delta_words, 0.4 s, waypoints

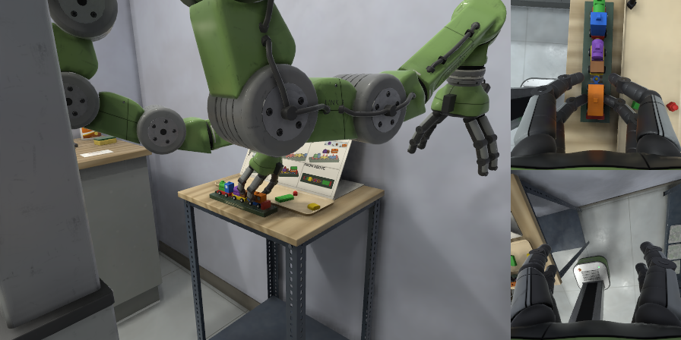R 398 184 690, 3 99 16, 56 12 -82, 126, tips 18 -74 147, 18 74 147, -18 74 147, -18 -74 147. L -16 337 926, -35 88 32, 69 1 73, 34, tips 18 25 147, 18 -25 147, -18 -19 145, -18 19 145. Base. Camera 389, -1 28 96, 100 4 0

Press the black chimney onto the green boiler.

R right 1 L down 3 tipaway 0i500500500m500493501r500507501 B500500500
